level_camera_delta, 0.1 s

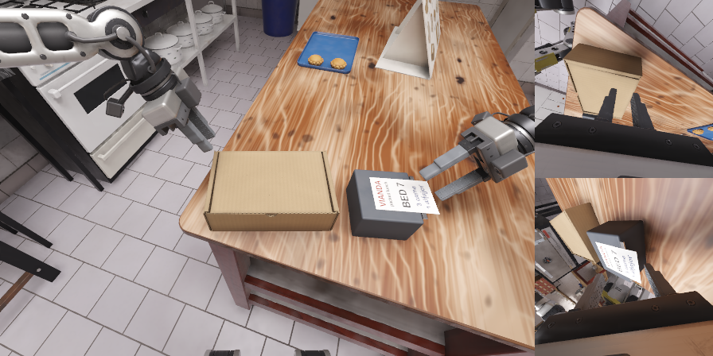R 312 367 278, -71 68 -20, 70 71 -6, 70. L -118 333 360, 43 90 -1, 1 0 100, 26. Base. Head 0 52. Camera 473, 0 78 62, 100 0 0

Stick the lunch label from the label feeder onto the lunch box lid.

R490509497 L500500500 B500500500 E500499
